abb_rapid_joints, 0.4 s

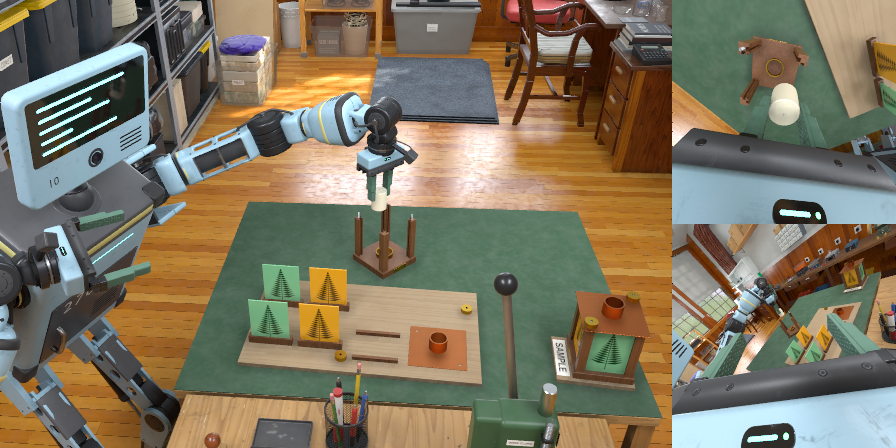R joints 96 50 -14 134 -88 60 42, 405 -139 415, 48 87 -7, 81 -47 -35, 110. L joints 143 46 -100 48 -84 109 -26, 590 497 219, -4 2 -100, -45 -89 0, 36. Torso joints 371. Base. Camera 1130 -783 1028, -39 75 -54, 89 45 -2
T_ROB_R: MoveAbsJ [96.2,50.1,-13.5,133.7,-88.0,59.9,42.1], vmax, fine, tool0;
T_ROB_R: g_MoveTo 110.0;
T_ROB_L: MoveAbsJ [143.3,45.9,-100.1,47.7,-83.6,108.5,-25.7], vmax, fine, tool0;
T_ROB_L: g_MoveTo 36.3;
Set_torso [370.8];
Set_base [0.0,0.0,0.0];

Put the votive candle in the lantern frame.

T_ROB_L: MoveAbsJ [141.6,45.8,-100.5,44.0,-85.0,106.9,-26.4], vmax, fine, tool0;
T_ROB_L: g_MoveTo 0.0;
Set_base [0.1,0.0,0.0];
